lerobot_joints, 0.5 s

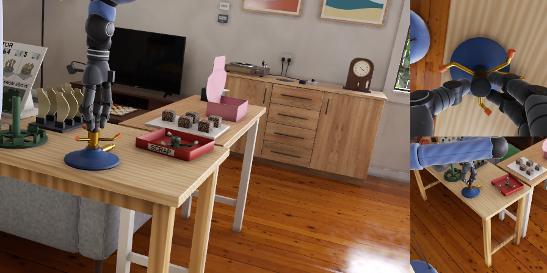R joints 68 97 -87 120 -71 -7 163, 421 -662 122, 1 0 -100, 63 -78 0, 23, tips 0 -23 177, 15 23 178, -15 23 178. Torso joints 801. Base. Camera -625 -103 431, 70 -67 -26, -66 -74 12
{"j1.pos": 67.9, "j2.pos": 97.4, "j3.pos": -87.4, "j4.pos": 120.0, "j5.pos": -71.3, "j6.pos": -7.5, "j7.pos": 162.8, "grip.pos": 15, "thumb_x.pos": 0.0, "thumb_y.pos": -23.0, "thumb_z.pos": 176.9, "index_x.pos": 15.2, "index_y.pos": 22.9, "index_z.pos": 178.1, "middle_x.pos": -15.2, "middle_y.pos": 22.7, "middle_z.pos": 178.0, "t1.pos": 800.6, "forward.pos": 0.0, "left.pos": 0.0, "turn_left.pos": 0.0}

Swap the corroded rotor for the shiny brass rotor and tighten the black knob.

{"j1.pos": 67.8, "j2.pos": 97.3, "j3.pos": -87.4, "j4.pos": 120.0, "j5.pos": -71.3, "j6.pos": -7.5, "j7.pos": 164.9, "grip.pos": 24, "thumb_x.pos": 0.0, "thumb_y.pos": -29.8, "thumb_z.pos": 176.8, "index_x.pos": 15.2, "index_y.pos": 28.4, "index_z.pos": 178.2, "middle_x.pos": -15.2, "middle_y.pos": 28.9, "middle_z.pos": 178.0, "t1.pos": 800.6, "forward.pos": 0.0, "left.pos": 0.0, "turn_left.pos": 0.0}
